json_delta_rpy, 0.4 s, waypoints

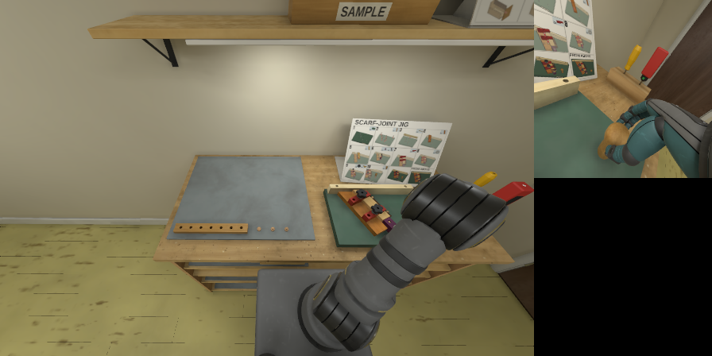R 344 -424 955, 29 3 -96, 14 -99 2, 31, tips 13 17 104, 20 60 106, 5 61 105. Base. Head 0 49. Camera 17 158 1544, 66 0 -75, 0 -100 0

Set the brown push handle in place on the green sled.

{"arm": {"position": {"x": 1.1, "y": 0.3, "z": -0.6}, "rotation": {"roll": -1.4, "pitch": 14.3, "yaw": 0.8}, "grip": 0.43, "thumb": {"thumb_x": 0.0, "thumb_y": -1.0, "thumb_z": 0.0}, "index": {"index_x": 0.5, "index_y": 2.5, "index_z": -0.1}, "middle": {"middle_x": 0.0, "middle_y": 2.2, "middle_z": 0.2}}}
